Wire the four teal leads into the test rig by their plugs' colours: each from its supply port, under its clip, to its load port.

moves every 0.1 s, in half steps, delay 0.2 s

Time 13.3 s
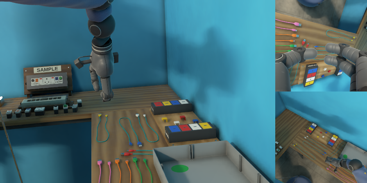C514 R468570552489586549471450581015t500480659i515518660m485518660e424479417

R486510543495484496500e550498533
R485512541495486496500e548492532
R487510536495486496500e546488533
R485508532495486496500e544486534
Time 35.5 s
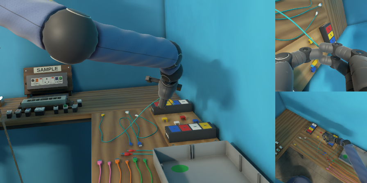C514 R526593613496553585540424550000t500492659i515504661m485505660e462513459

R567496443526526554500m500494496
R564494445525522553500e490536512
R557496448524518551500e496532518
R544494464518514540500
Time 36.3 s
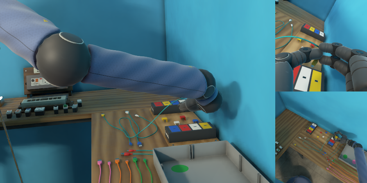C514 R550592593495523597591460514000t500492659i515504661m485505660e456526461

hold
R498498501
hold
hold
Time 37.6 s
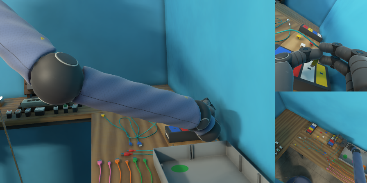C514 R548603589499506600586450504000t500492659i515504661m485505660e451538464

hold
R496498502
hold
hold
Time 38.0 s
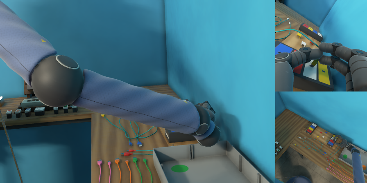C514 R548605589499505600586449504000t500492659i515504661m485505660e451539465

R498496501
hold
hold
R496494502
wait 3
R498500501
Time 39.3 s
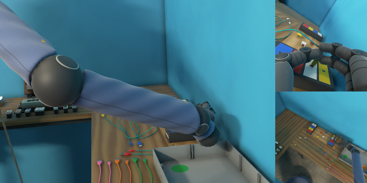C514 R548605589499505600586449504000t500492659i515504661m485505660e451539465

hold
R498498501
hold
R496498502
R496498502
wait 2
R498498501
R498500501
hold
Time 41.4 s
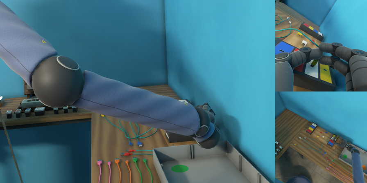C514 R548606589499505600586449504000t500492659i515504661m485505660e451540466

Rt500506496i500495497m500496498
Rt500503498i500497498m500498499
R496500502
hold
R496502502
hold
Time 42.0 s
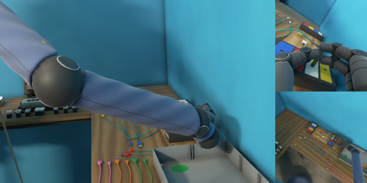C514 R548607589499505600586449504000t500492659i515504661m485505660e451540466

hold
hold
R498494501
R497486504498500501500
R499482512491498500500
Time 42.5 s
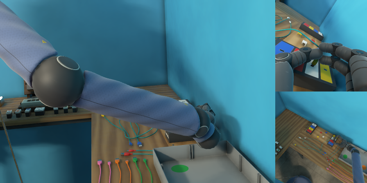C514 R548607589499505600586449504000t500492659i515504661m485505660e451540466

R499484521484496499500t500504498i500496498
R500492518487496500500t500504497m500497498
R499502507t500505497
R498502501i500495497m500496498
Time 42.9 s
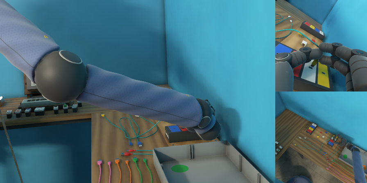C514 R548605592497513599586450509000t500492659i515504661m485505660e453536465

Rt500506496
hold
Rt500507495i500494496m500495497
hold
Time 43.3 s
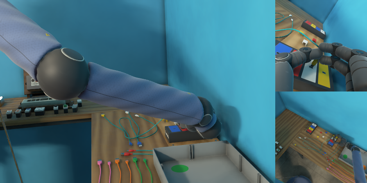C514 R549606592497514599586451510000t500492659i515504661m485505660e454535466

Rt500508495i500493496m500494497
hold
R496500502502502499500t500509494m500493496
R496502502504504498500
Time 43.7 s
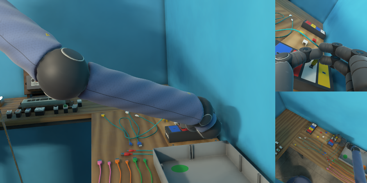C514 R549605592497514599586450510000t500492659i515504661m485505660e454535466

R496504502504504498500i500492495
R498502501
R498504501
R498504501
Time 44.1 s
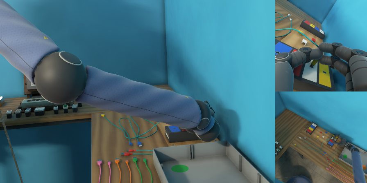C514 R548606592499512599586450507000t500492659i515504661m485505660e452537466

Rt500508495i500493496m500494497
R496502502t500505497i500495497m500496498
Rt500503498i500497498m500498499
hold
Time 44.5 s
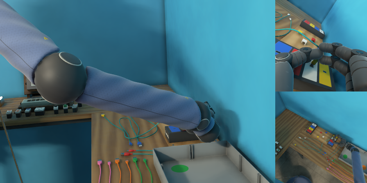C514 R549607592499512599586449507000t500493659i515504661m485505660e452538466

hold
R496496500m500497499
R496490500
R496488497
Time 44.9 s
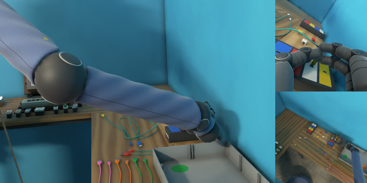C514 R549607592499512599586449507000t500493659i515504661m485506660e453538466

R496486497t500504497
R496492497i500496497m500497498
R496500502t500505497i500495497m500496498
R496504502
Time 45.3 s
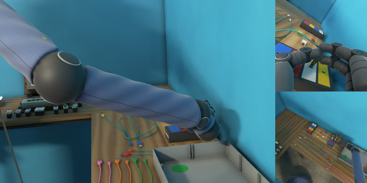C514 R549605591499512599586450507000t500492659i515504661m485505660e452537465

Rt500506496
R498498501i500494497m500495498
Rt500507495i500494496m500495497
Rm500494497
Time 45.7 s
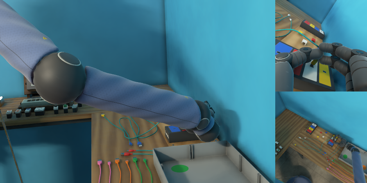C514 R548606591499512599586450507000t500492659i515504661m485505660e452537465

Rt500508495i500493496
Rm500494496
R500498500t500509494i500492495m500493496
R503498501
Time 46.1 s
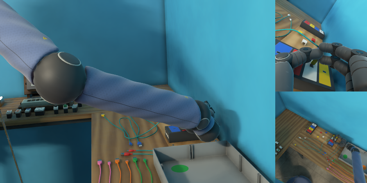C514 R548606591499512599586450507000t500492659i515504661m485505660e452537465

R501498502
R498500501
R496502502
R496502502
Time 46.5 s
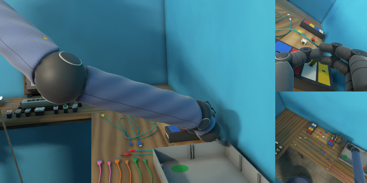C514 R549606591499512599586450507000t500493659i515504661m485505660e453537466

R496502502
hold
hold
hold
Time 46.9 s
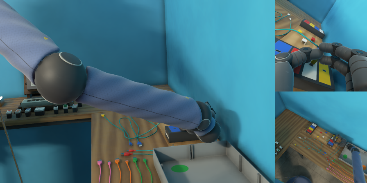C514 R549607591499512599586449507000t500493659i515504661m485505660e453538466

R498496501
hold
R498496501
hold
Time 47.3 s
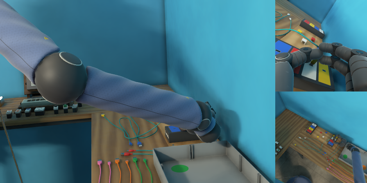C514 R549607591499512599586449507000t500493659i515504661m485505660e453538466

R498500501
R498502501
hold
R496500502
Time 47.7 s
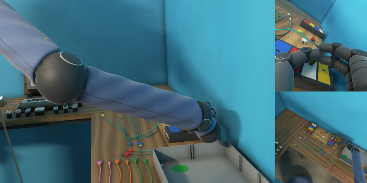C514 R550607591499512599586449507000t500493659i515504661m485505660e453538467

hold
hold
R494500501
R491500500
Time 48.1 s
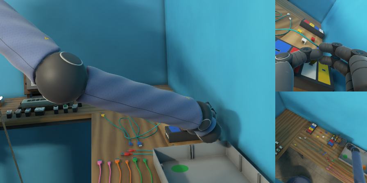C514 R550607591499512599586449507000t500493659i515504661m485505660e453538467

R489500501
R489500501
R489500501t500506496i500494497m500495498
R490500498t500504498i500496498m500497499
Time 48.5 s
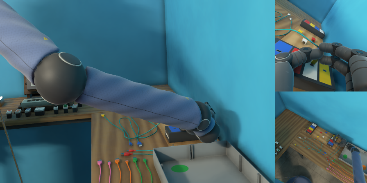C514 R549607591499512599586449507000t500493659i515504661m485505660e452538466

Rt500503498
R496502500
hold
hold
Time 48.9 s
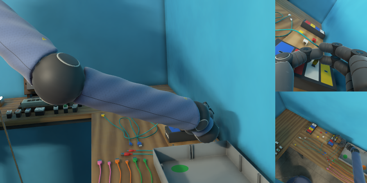C514 R548607591499512599586449507000t500493659i515504661m485506660e451538465

hold
R496494500
R496488500
R498486501e506490499
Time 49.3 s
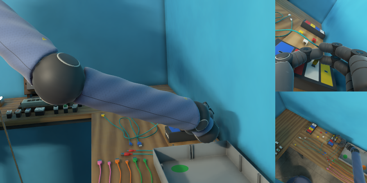C514 R548607591499512599586449507000t500493659i515504661m485506660e452538465

R501488502t500504497m500497498
R501494502m500496498
R499504503t500505497i500495497
Rt500505496
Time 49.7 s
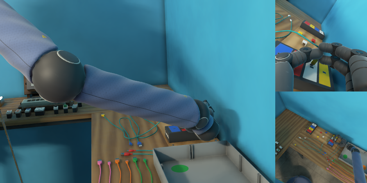C514 R548605591499512599586450507000t500493659i515504661m485505660e452536464

R496500502t500506496m500495497
hold
Rt500507495i500494496
Rm500494497
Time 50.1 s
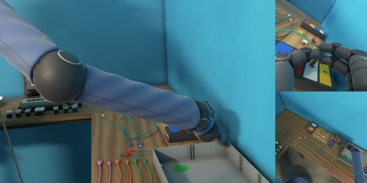C514 R548606591499512599586450507000t500493659i515504661m485505660e452537465

R498498501t500508495i500493496
Rt500508494m500493496
Rt500509494i500492495
hold
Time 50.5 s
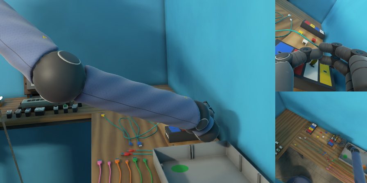C514 R548606591499512599586450507000t500493659i515504661m485505660e452537465

R496494502
R496490502
R499488503498502496500
R505488504495502494500
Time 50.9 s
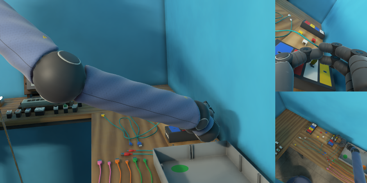C514 R548606591499512599586450507000t500493659i515504661m485505660e452537465

R505494504495502494500
R502500504
R496504502
hold
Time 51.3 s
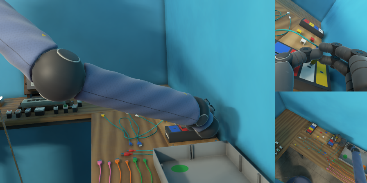C514 R549605591501514599584447507000t500493659i515504661m485505660e452535464

R498498501
R498498501
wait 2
R498498501
R498500501
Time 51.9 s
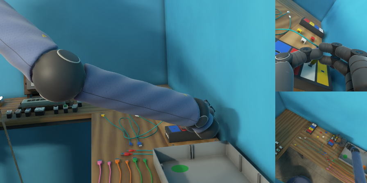C514 R549606591501514599584447507000t500493659i515504661m485505660e452536464

R496502502
R496502502
R498502501
R498502501
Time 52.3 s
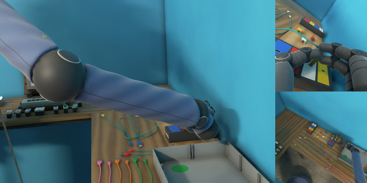C514 R549606591501514599584447507000t500493659i515504661m485505660e452536464

hold
hold
hold
R496500500
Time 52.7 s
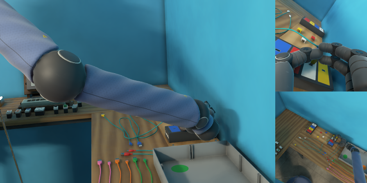C514 R549607591501514599584447507000t500493659i515504661m485505660e452536465

R495500498
R494500496
R494500496
R493500499
R493500499
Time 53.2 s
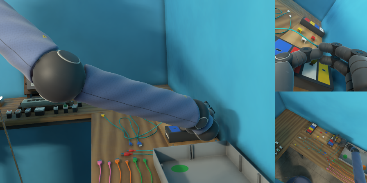C514 R549607591501514599584447507000t500493659i515504661m485505660e452536464

R495502498
hold
hold
hold
